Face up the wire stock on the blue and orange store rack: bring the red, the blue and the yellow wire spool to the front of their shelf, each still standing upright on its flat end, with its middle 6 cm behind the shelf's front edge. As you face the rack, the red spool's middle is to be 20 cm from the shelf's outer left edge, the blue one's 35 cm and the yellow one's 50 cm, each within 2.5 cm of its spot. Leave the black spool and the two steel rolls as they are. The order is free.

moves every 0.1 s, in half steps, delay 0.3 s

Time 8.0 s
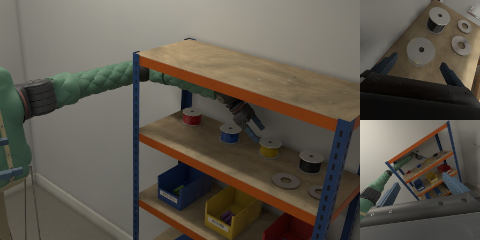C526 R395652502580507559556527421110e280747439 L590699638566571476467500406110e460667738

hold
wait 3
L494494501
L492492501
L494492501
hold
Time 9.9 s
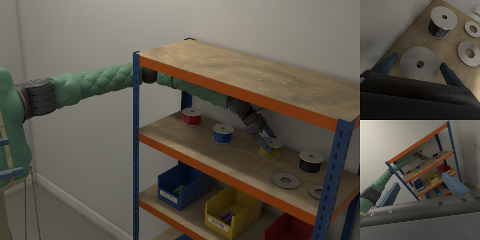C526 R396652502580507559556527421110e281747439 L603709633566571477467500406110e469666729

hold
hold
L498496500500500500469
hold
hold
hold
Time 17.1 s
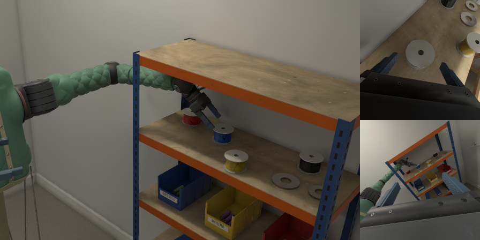C526 R395652502580507559556527421110e281748439 L547699664567571479470500404110e421683763

L541536486
L533530489e534492483
L520518494e527496485
L512510497e521498488
L502504498
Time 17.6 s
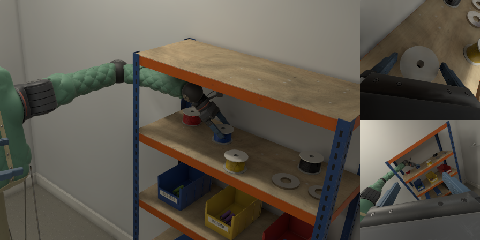C526 R396652502580507559556527421110e281748439 L558709661567571480471500404110e429679760

hold
hold
L498496498500500500469
hold
hold
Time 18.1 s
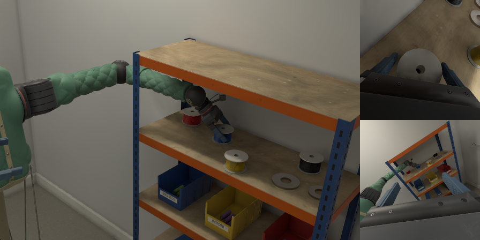C526 R395652502580507559556527421110e281747440 L560711660568571480471500404110e432680758

hold
L496494500
L496484500
L494472499
L489466491
L486468485
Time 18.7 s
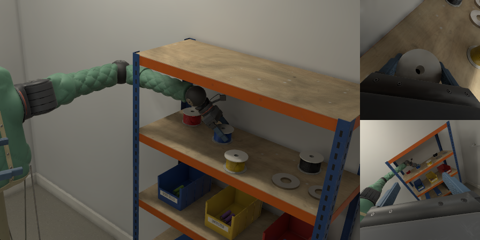C526 R395652502580507559556527421110e281747440 L560712660567571480471500404089e432680758

L489478489
hold
hold
hold
hold
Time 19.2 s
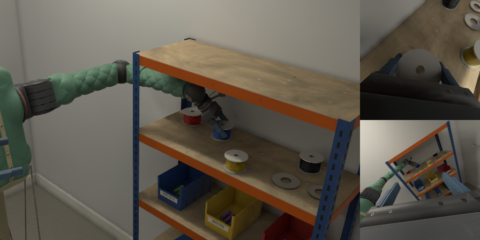C526 R395652502580507559556527421110e281747440 L559706658567571480471500404089e432679758

L484494481500506500500
L472494463500514500500
L460494444500524500500e511502493
L453496432500532500500
L451494429500536498500
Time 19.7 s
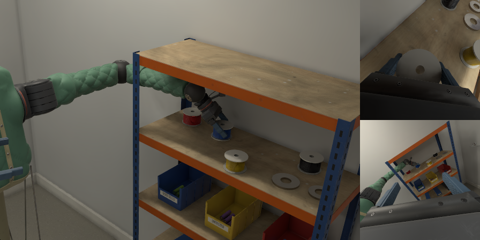C526 R395652502580507559556527421110e281747440 L558706657567571479470500405089e432679758

L449496429500538500500
L449496429500538500500
L449498429500536500500e523494488
L451506436500526500500e523500486
L463512449500516500500
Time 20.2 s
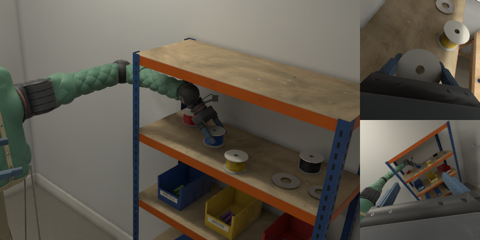C526 R395652502580507559556527421110e281747440 L548706640559571461445500416089e434678757

L475516468
L484522485
L494510497
L496504500500500500521
hold
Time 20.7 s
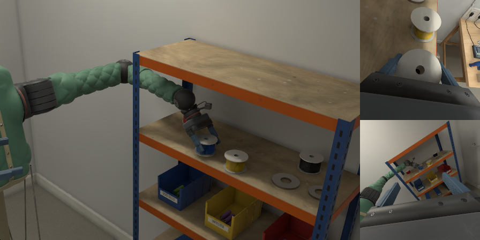C526 R395652502580507559556527421110e280747440 L538710625550571451430500429089e437677755

L496498500500500500500
hold
hold
hold
hold
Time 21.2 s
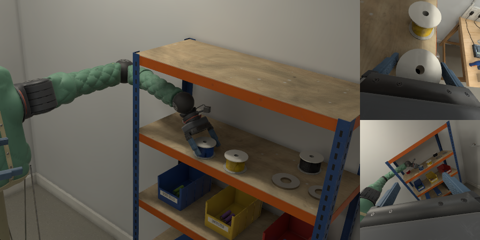C526 R395652502580507559556527421110e280747440 L538712625550571450429500429110e437677755

hold
L498496502
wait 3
L494480501
L492462503
L491444509
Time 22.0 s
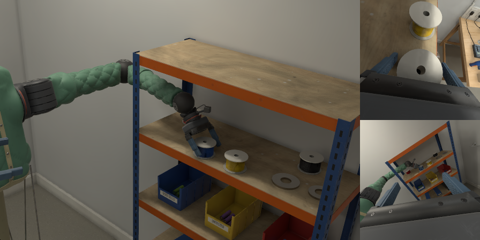C526 R395652502580507559556527421110e280747440 L538712625550571450429500429110e437677755

L488436517
L485444536e483512510
L481464554500498500500e468518517
L476482581500492500500e443524530
L471492597500484500500e423528538
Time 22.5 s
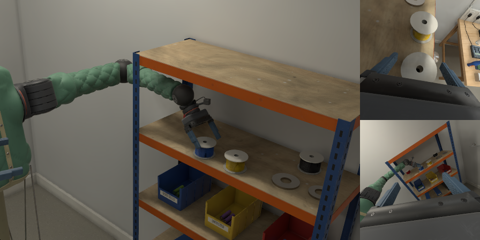C526 R395652502580507559556527421110e280747440 L537702627550571450429500429110e435677756

L471498609500478500500e419532534
L471498613500476500500e415530533
L469500616500474500500e412526529
L471500611500472500500e416522524
L471500611500472500500e418522520
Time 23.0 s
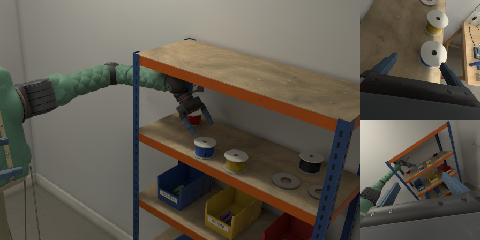C526 R395652502580507559556527421110e281747440 L531698648555571455437500423110e418685764

L471500613500472500500e415522518
L471498609500474500500e421518514
L471498609502476500500e423518512
L471498597502482500500e433512509
L476498581500488500500e444508506
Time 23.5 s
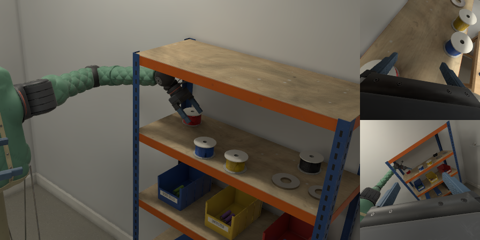C526 R395652502580507559556527421110e281748440 L524699677564571469457499410110e394692771

L484498558500494500500e464510502
L488496543
L492496523
L493498511
L494498503
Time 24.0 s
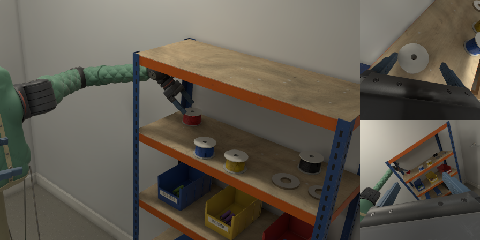C526 R395652502580507559556527421110e281748440 L518699700567571479470500405110e376696772

hold
hold
hold
hold
hold
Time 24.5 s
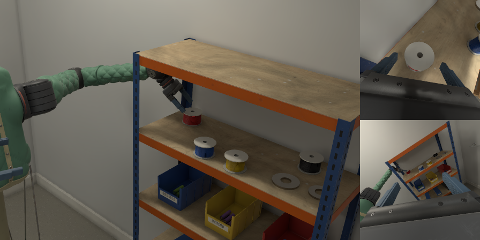C526 R395652502580507559556527421110e281748440 L517699704567571479470500404110e373696773

L498496498
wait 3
L508508495
L521520492500498500500
L533530491
L537536488e538502496
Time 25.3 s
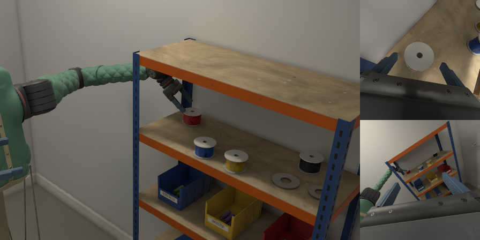C526 R395652502580507559556527421110e281748440 L517700703567571479470500404110e374696773

L533534489e538506494
L527528491500500498500
L518520494
L510510495
hold
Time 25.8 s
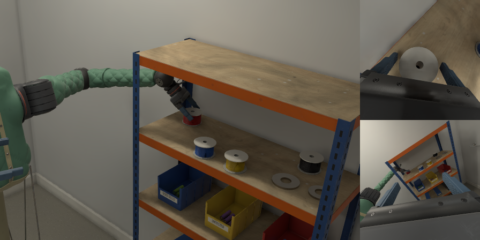C526 R396652502580507559556527421110e281748439 L527709701567571480471500404110e381696772

hold
L498498500
L498498500500500500469
hold
hold
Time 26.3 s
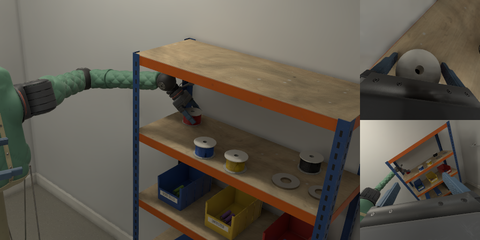C526 R395652502580507559556527421110e281748439 L529711700568570480471500404110e383696772

hold
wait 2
L496488500
L496476498
L493468493
L491468487e514498499
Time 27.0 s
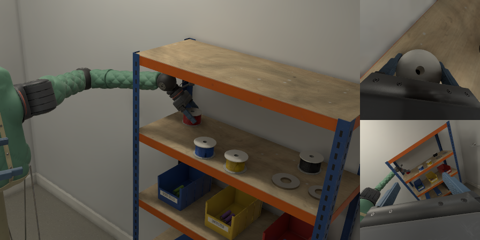C526 R395652502580507559556527421110e281748439 L529712700568571480471500404089e383696772

L491472487
L493482491
L494492497
hold
hold
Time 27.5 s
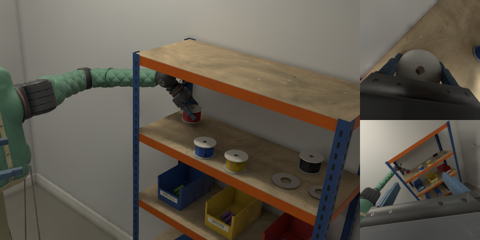C526 R395652502580507559556527421110e281748440 L528706698568570480471500404089e385695772

hold
L488496481500508500500
L480496460500518500500
L474494444500526500500e512498499
L472494437500534500500e516504496
L471494435500538500500e520502496
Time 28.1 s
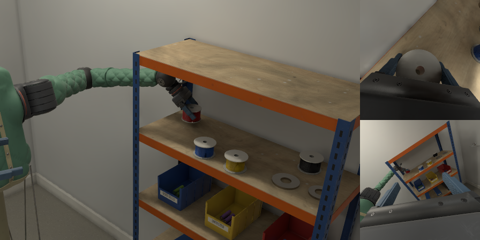C526 R395652502580507559556527421110e281748440 L528706696567571478469500405089e385695772

L472494438500538500500e518500498
L470494441500540500500e524498496
L470494445500540500500e526496495
L470496445500540500500e528498495
L470496445500538500500e533500493
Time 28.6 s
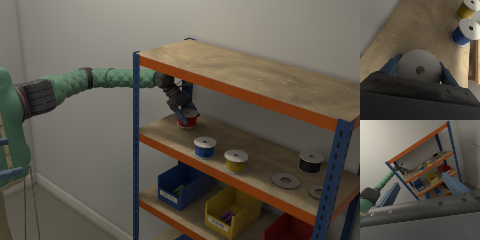C526 R395652502580507559556527421110e281748440 L522706681558571460443500418089e387695771

L470494443500538500500e537498492
L470494441500538500500e543498490
L468496437500538500500e541498492
L465498431500536500500e547496489
L467506435500524500500e539492492
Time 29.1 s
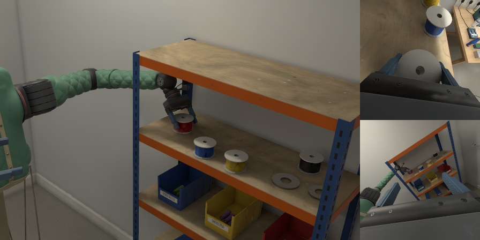C526 R395652502580507559556527421110e281748439 L515706666541571442418500442089e393695770

L473514446500512500500e529492493
L481518468
L488516485
L494510497
L496504500500500500521
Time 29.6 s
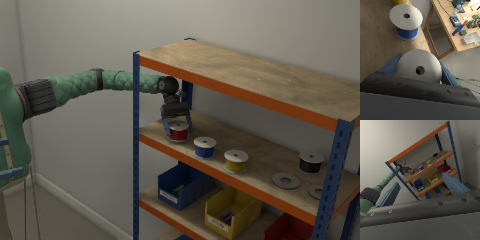C526 R395652502580507559556527421110e281747440 L508709649525571434407500464089e402694768

hold
L498498500
hold
hold
hold
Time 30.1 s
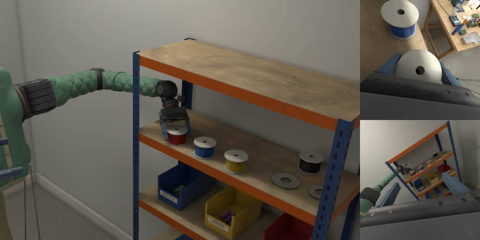C526 R395652502580507559556527421110e281747440 L507712648525571434407500464103e402694768

hold
hold
hold
L496496502
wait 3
L494480505
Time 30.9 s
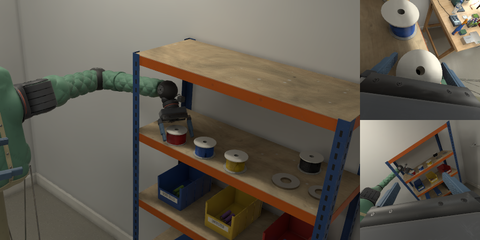C526 R395652502580507559556527421110e281747440 L507712648525571434407500464110e402694768

L493462511
L490448523500502498500e496506500
L488444537e488512501
L484448562500504500500e472516505
L484462582e460518506
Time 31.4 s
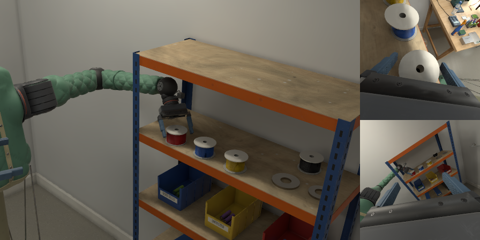C526 R395652502580507559556527421110e281747440 L507707650525571434407500464110e401694769

L484478602502498502500e443518510
L485490614502492502500e437514508
L483492614504488502500e435510509
L484490618506484503500e435506509
L479482615508480503500e437496508
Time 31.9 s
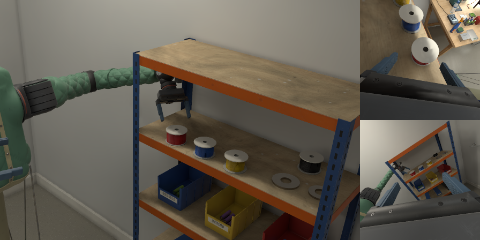C526 R395652502580507559556527421110e281747439 L503698669525571434406500465110e391698770

L475472611510480503500e442486508
L466458604513482505500e450484507
L461450592511484507500
L463448574509486507500
L466450560509490505500
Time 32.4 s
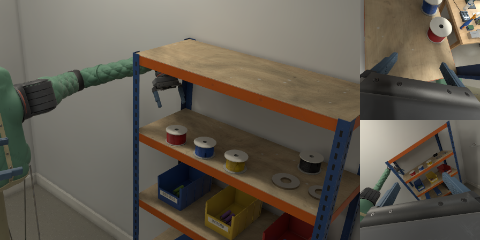C526 R395652502580507559556527421110e281748440 L498694699532576443413500451110e373699772

L472458539506494503500e490484503
L480470524504496504500e496490502
L489484511
L494492505502500500500
hold
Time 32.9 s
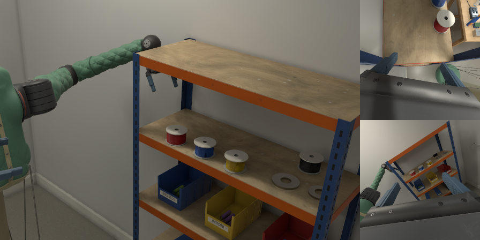C526 R395652502580507559556527421110e281748440 L490683715533581452418500443110e364694773

hold
hold
hold
hold
hold
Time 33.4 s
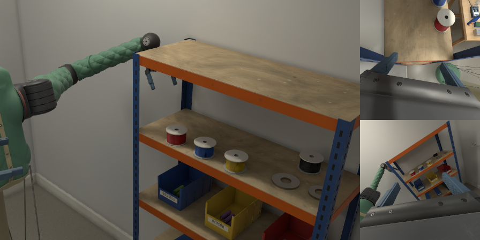C526 R395652502580507559556527421110e281748440 L490682716533582453418500443110e363693773

hold
hold
hold
hold
hold
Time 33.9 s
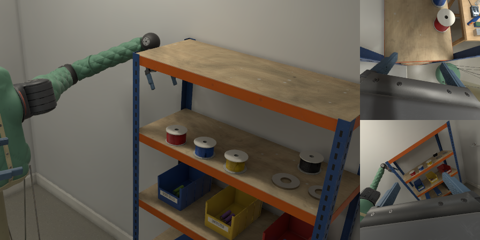C526 R395652502580507559556527421110e281748440 L489682716533582453418500443110e363693773

done
